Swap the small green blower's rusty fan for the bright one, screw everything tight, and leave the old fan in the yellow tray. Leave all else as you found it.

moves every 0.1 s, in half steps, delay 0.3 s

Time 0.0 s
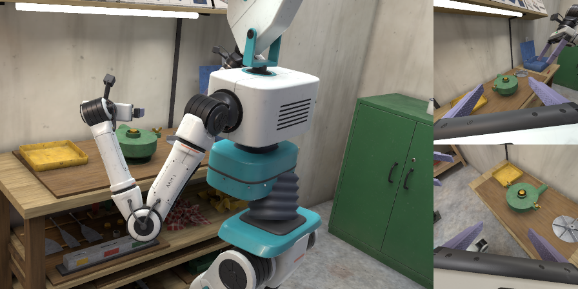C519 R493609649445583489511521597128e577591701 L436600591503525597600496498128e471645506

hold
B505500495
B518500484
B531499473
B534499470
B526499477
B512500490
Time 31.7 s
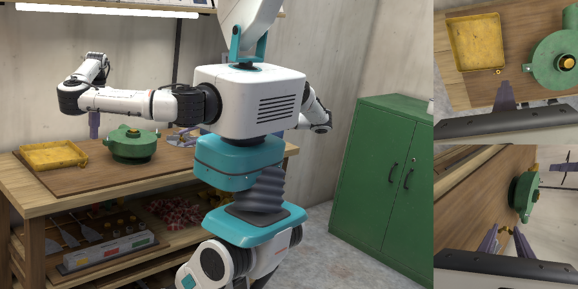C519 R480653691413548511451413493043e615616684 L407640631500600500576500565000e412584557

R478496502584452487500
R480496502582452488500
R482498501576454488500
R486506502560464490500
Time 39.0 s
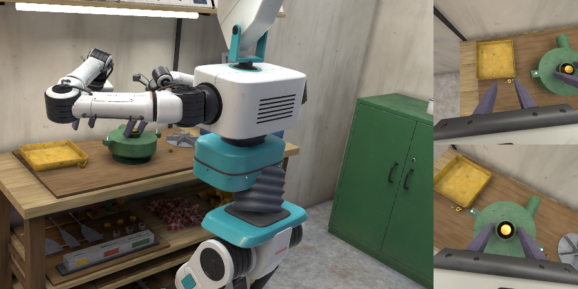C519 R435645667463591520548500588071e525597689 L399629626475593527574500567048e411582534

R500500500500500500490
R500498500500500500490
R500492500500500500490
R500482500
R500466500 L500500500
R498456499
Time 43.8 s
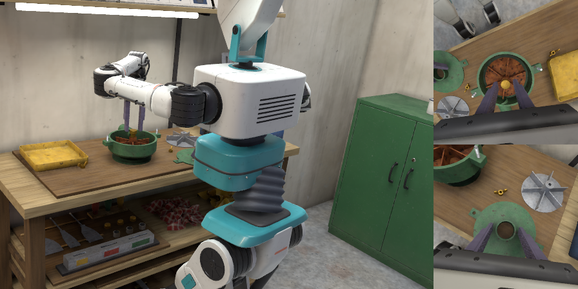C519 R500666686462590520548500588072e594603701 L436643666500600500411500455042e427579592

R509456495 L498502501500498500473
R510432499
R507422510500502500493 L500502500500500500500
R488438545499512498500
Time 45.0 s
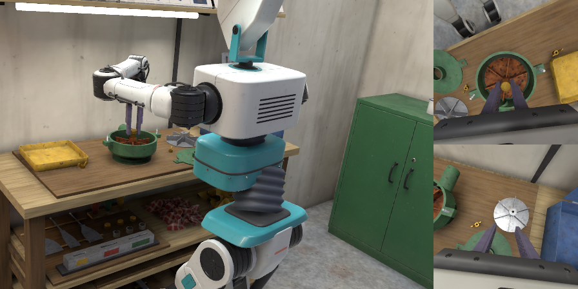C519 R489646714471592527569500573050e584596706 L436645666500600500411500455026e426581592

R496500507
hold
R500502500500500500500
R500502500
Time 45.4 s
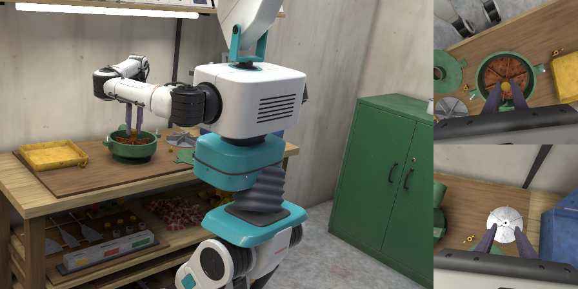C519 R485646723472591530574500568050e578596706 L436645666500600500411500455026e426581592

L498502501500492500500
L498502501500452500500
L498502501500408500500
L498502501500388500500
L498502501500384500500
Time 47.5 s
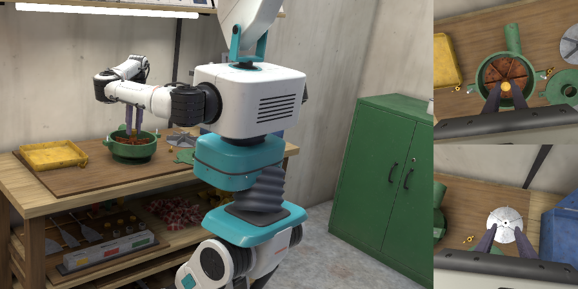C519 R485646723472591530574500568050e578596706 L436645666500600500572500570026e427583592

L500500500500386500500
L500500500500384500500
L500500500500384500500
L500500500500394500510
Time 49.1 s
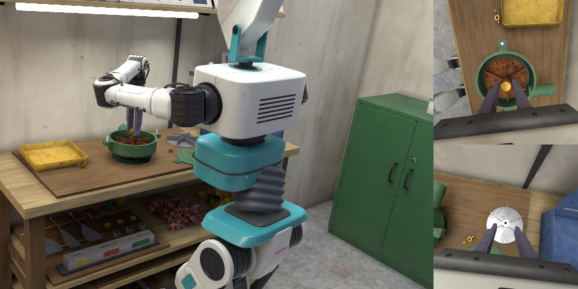C519 R485646723472591530574500568050e578596706 L436645666500600500438500578035e427586592

L498500501502612499500
L500500500502612499500
L500500500500614500500
L500500500500614500500
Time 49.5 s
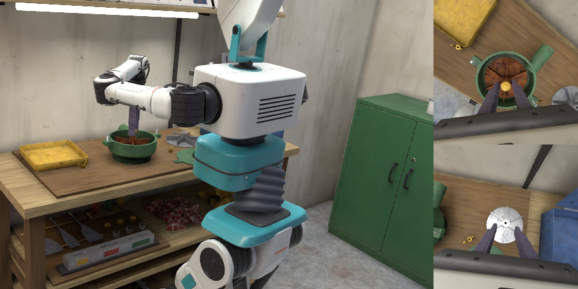C519 R485646723472591530574500568050e578596706 L436645666500600499520501598035e427585592

L500500500500614500500
L500500500500614500500
L500500500500614500500
L500500500500614500500
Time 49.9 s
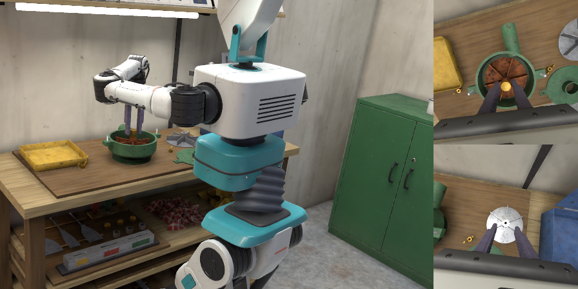C519 R485646723472591530574500568050e578596706 L436645666500600500588500548035e427583592

L500500500500612500500
L500500500500612500500
L500500500500614500500
L500500500500614500500
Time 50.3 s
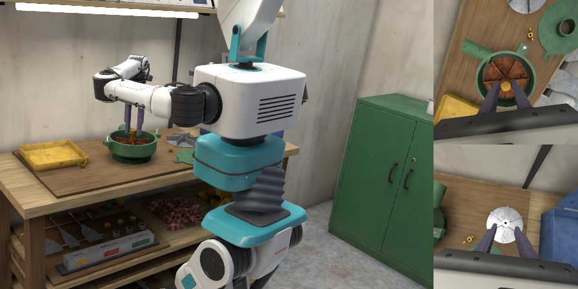C519 R485646723472591530574500568050e578596706 L436645666500600500593500463035e427582592

L500500500500612500500
L500500500500612500500
L500500500500614500500
L500500500500614500500
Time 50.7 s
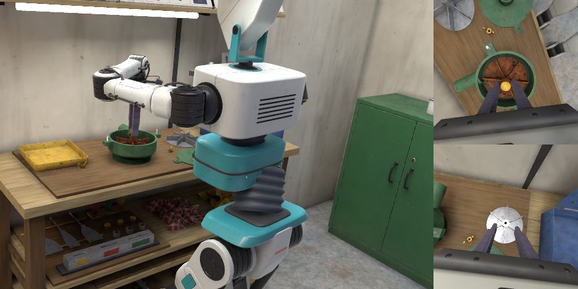C519 R485646723472591530574500568050e578596706 L436645666500600500532500405035e426581592

L500500500498614501500
L500500500498606501465
L501500502500564500500
L501500502500522500500
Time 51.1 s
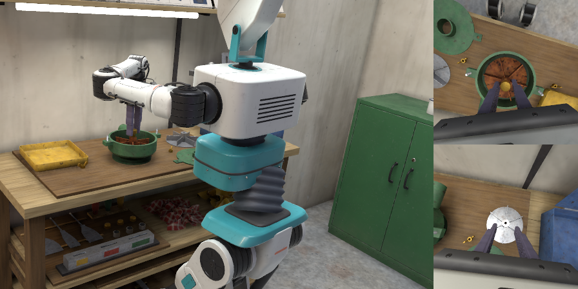C519 R485646723472591530574500568050e578596706 L436645666500600501448501415035e426581591

L500500500
hold
hold
hold
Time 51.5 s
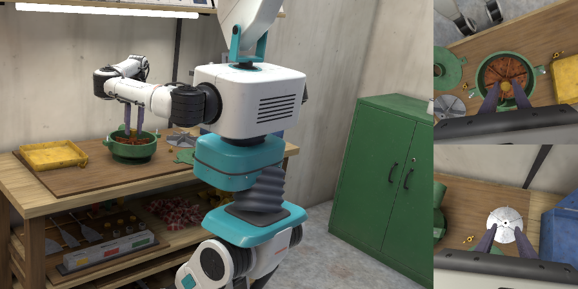C519 R485646723472591530574500568050e578596706 L436645666500600500413500451035e427580592

hold
L500500500500452500500
L500500500500402500500
L500500500500388500500
L500500500500388500500
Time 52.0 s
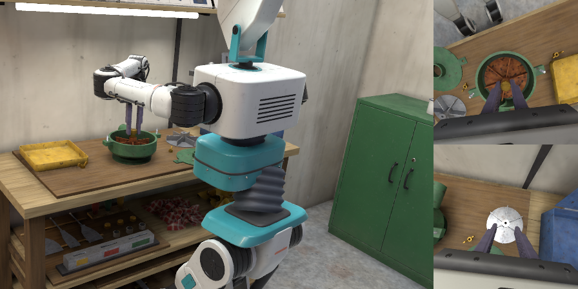C519 R485646723472591530574500568050e578596706 L436645667500600500415500447026e427580592

L500500500500386500500
L500500500500386500500
L500500500500386500500
L500500500500386500500
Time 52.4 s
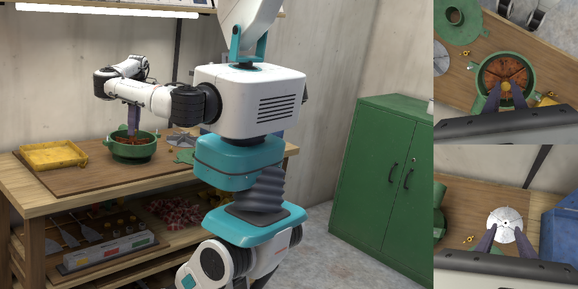C519 R485646723472591530574500568050e578596706 L436645666500600500485500401026e427581592

L500500500500386500500
L500500500500386500500e501508502
Re500498500 L500500500500386500500
L500500500500388500500e502510501
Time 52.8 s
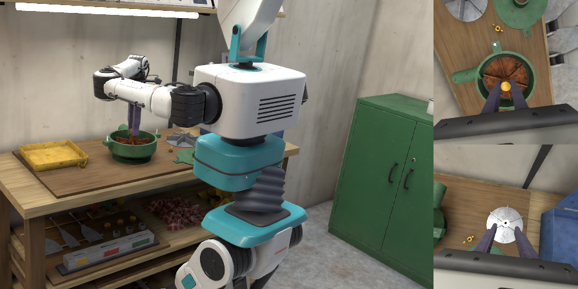C519 R485646723472591530574500568050e578596706 L436645666500600500566500425026e427581592

L500500500500388500500
L500500500500386500500
L498500501500386500500
L498500501500386500500
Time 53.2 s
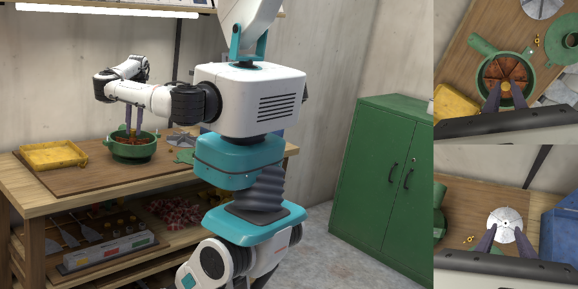C519 R485646723472591530574500568050e578596706 L436645666500600500600500502026e427583592

L498500501500386500500
L498500501500386500500
L498500501500386500500
L498500501500386500500
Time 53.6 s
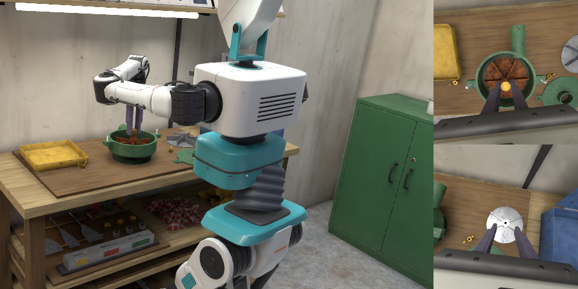C519 R485646723472591530574500568050e578596706 L436645666500600500562500578026e427584592

L498500501500386500500
L498500501500386500500
L498500501500386500500
L498500499500394500510
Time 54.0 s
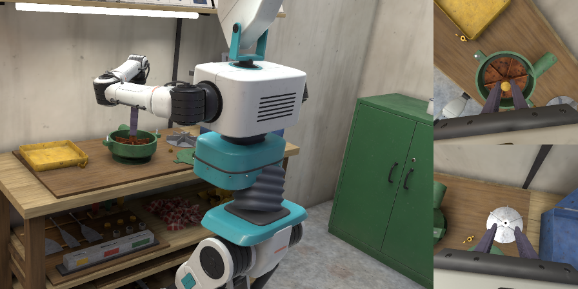C519 R485646723472591530574500568050e578595706 L436645666500600500480500598026e427585592

L498500499500436500508
L499500498500478500500
L500500500
L500500500500508500500
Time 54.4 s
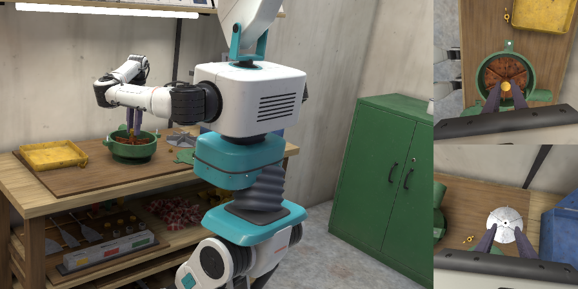C519 R485646723472591530574500568050e578595706 L436645667500600500416500554027e428587592

L500500500500548500500
L502500499500590500500
L500500500500608500500
L500500500500612500500
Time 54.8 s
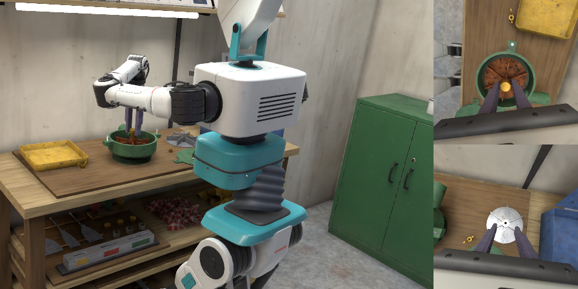C519 R485646723472591530574500568050e578595706 L436645666500600500418500557034e428587592

L500500500500612500500
L500498500500612500500
L500498500500612500500
L500500500500612500500
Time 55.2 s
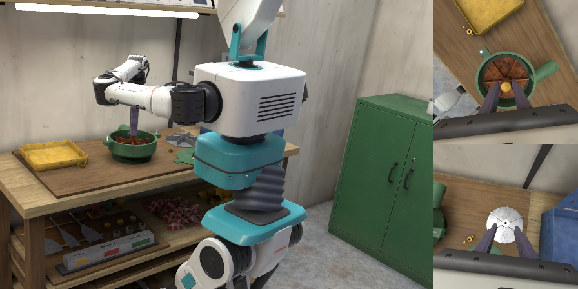C519 R485646723472591530574500568050e578595706 L436645666500600500486500599034e427585592

L501500502500610500500
L500500500500610500500
L500500500500612500500
L500500500500612500500
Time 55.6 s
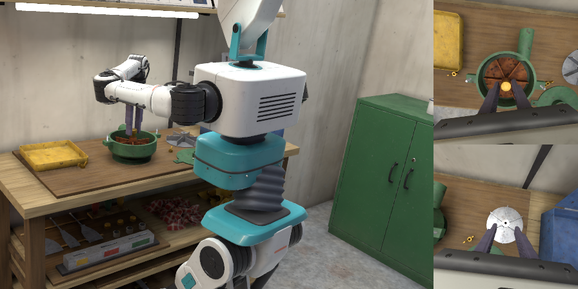C519 R485646723472591530574500568050e578595706 L436644666500600500566500576034e427583592

L500500500500612500500
L500500500500612500500
L500500500499610498500
L500500500499610498500
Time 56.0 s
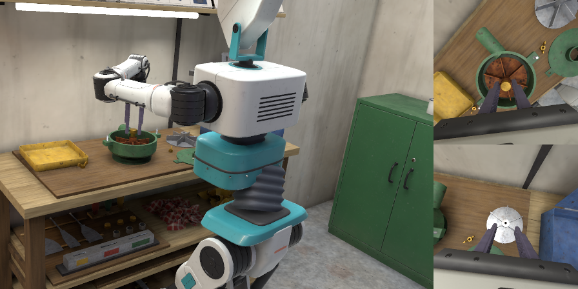C519 R485646723472591530574500568050e578595706 L436644666499600500600501500034e427582592

L500500500500612500500
L500500500500612500500
L500500500500610500500
L500500500500610500500
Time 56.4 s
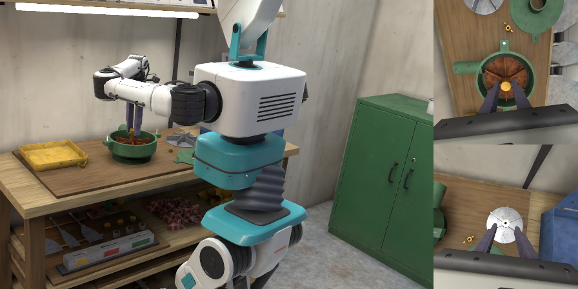C519 R485646723472591530574500568050e578595706 L436645666500600500566500425034e427581592

L500500500500612500500
L500500500500604500466
L500500500500564500500
L500500500500522500500
